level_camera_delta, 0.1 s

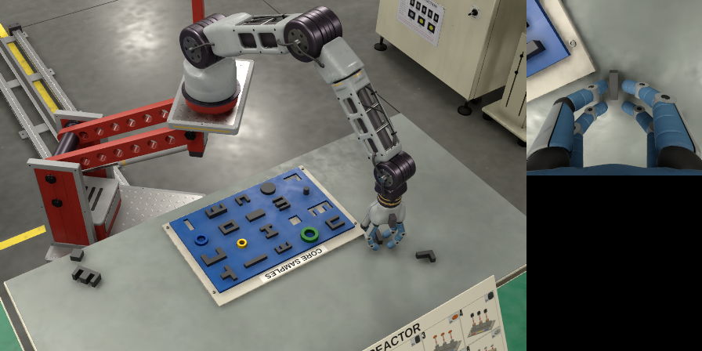R 331 1426 1250, 0 100 0, 98 0 18, 20, tips 19 -17 147, 18 19 147, -18 19 147, -18 -19 147. Base. Camera 1443, 1 69 72, 100 -1 0

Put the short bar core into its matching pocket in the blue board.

R500500500500500500491t500505500i500495500m500495500r500506500 B500500500
